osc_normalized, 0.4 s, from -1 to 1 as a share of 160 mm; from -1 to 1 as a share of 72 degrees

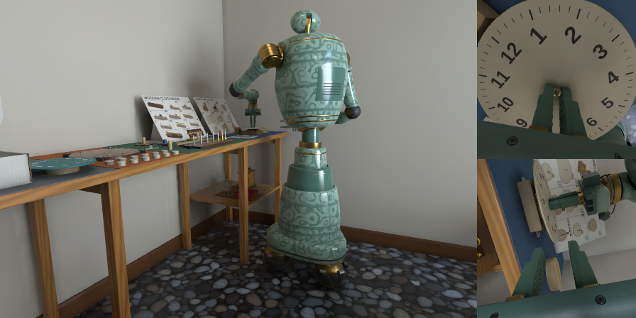R 394 -69 875, 68 74 -6, 5 4 100, 30. L 506 102 864, 0 0 -100, -43 -91 0, 9. Base. Camera -1364 1101 983, 89 -42 -17, -43 -90 -2

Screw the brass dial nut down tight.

[0.000, 0.000, 0.000, 0.000, 0.000, 0.000, 0.45, 0.002, 0.000, 0.000, 0.001, -0.002, -0.541, 1.00, 0.000, 0.000, 0.000]
